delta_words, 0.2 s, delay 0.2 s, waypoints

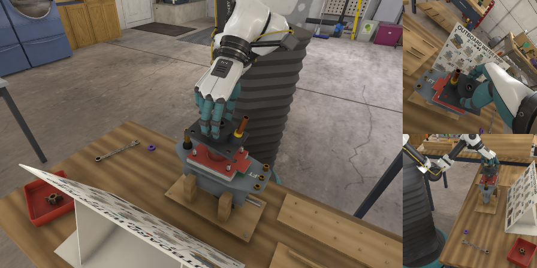R 46 283 406, 0 100 0, -55 0 -84, 55, tips 15 12 124, 24 81 125, 6 82 125, -10 40 65, -21 40 58. Base. Camera 562, 1 61 79, 100 -1 0

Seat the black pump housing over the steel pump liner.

R left 12 up 3 away 6 tipaway 0 close 16t502535492i498482498m500482495r500500497l500500498 B500500500
